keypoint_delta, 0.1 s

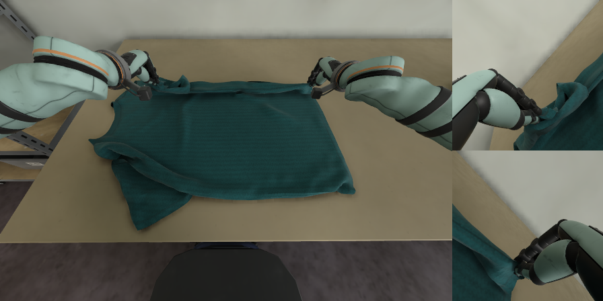R 269 306 420, 0 91 42, 0 -42 91, 0, tips 12 33 104, 18 42 105, 3 39 104. L -193 261 363, 4 92 39, -10 39 -92, 0, tips 10 -36 104, 18 -40 105, 2 -42 107. Base. Head 0 40. Camera 361, 0 87 49, 100 0 0

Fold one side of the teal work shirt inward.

R499509484500495510500494509t506533480i496475485m501490493 L498514473504498505505497505t508465479i497522487m503516491 B500500500
